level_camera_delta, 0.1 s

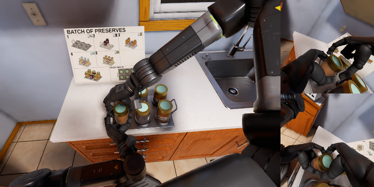R -83 457 301, 1 100 0, -99 1 14, 75, tips 15 2 124, 23 92 126, 6 92 126, -10 40 66, -22 39 59. L -84 496 298, 18 21 96, 98 0 -18, 59, tips 15 -9 124, 24 -83 125, 6 -83 125, -10 -42 56, -22 -42 51. Base. Head -20 50. Camera 565, 0 76 65, 100 0 0

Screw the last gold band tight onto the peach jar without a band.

R498498503501489501499t500500500i500500500m500500500r500500500l500500500 L499500500500500500485t503464492i499518498m499520495r500501500l501501501 B500500500
